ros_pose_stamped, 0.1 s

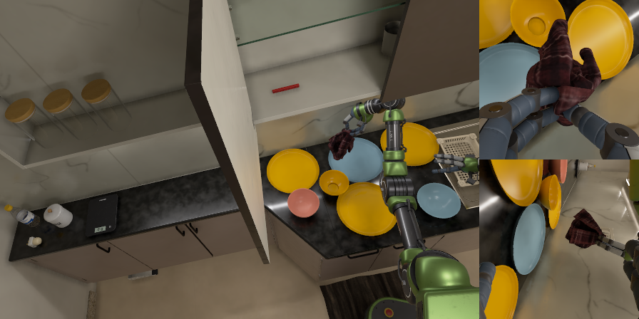R 643 104 190, 1 97 -23, -18 23 96, 126, tips 0 -75 146, 12 74 147, -12 74 147. L 721 469 273, -17 32 -93, 25 93 28, 0, tips 0 7 145, 12 -8 145, -12 -6 147. Base. Camera -199 532 1474, 49 28 -83, 24 -95 -18
right_pose: {position: {x: 0.6428, y: 0.1042, z: 0.1902}, orientation: {x: -0.067, y: 0.782, z: 0.617, w: 0.058}}
right_gripper: {position: 0.1261}
right_thumb: {thumb_x: 0.0000, thumb_y: -0.0749, thumb_z: 0.1456}
right_index: {index_x: 0.0115, index_y: 0.0737, index_z: 0.1467}
right_middle: {middle_x: -0.0115, middle_y: 0.0737, middle_z: 0.1467}
left_pose: {position: {x: 0.7215, y: 0.4695, z: 0.2733}, orientation: {x: -0.113, y: -0.976, z: -0.154, w: 0.104}}
left_gripper: {position: 0.0000}
left_thumb: {thumb_x: 0.0000, thumb_y: 0.0068, thumb_z: 0.1453}
left_index: {index_x: 0.0115, index_y: -0.0077, index_z: 0.1454}
left_middle: {middle_x: -0.0115, middle_y: -0.0059, middle_z: 0.1471}
base: {forward: 0.0000, left: 0.0000, turn_left: 0.000}

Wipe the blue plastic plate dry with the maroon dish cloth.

right_thumb: {thumb_x: 0.0000, thumb_y: -0.0748, thumb_z: 0.1456}
right_index: {index_x: 0.0115, index_y: 0.0736, index_z: 0.1468}
right_middle: {middle_x: -0.0115, middle_y: 0.0736, middle_z: 0.1468}
left_pose: {position: {x: 0.6944, y: 0.5017, z: 0.3332}, orientation: {x: -0.097, y: -0.960, z: -0.205, w: 0.164}}
left_gripper: {position: 0.0001}
left_thumb: {thumb_x: 0.0000, thumb_y: -0.0210, thumb_z: 0.1281}
left_index: {index_x: 0.0115, index_y: 0.0109, index_z: 0.1357}
left_middle: {middle_x: -0.0115, middle_y: 0.0168, middle_z: 0.1350}
base: {forward: 0.0000, left: 0.0001, turn_left: 0.000}
